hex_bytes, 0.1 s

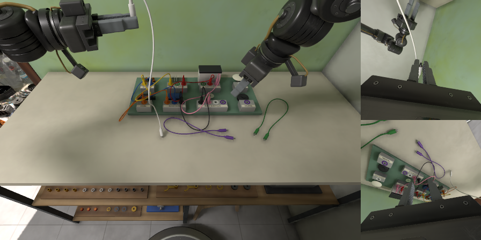R 174 321 390, -26 94 22, -65 0 -76, 35. L -100 136 379, 95 0 30, -30 0 95, 11. Base. Camera 535, 0 77 64, 100 0 0

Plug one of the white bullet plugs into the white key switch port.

7997E07907E78017BEA3F8F08309068257FF800FFF800800800
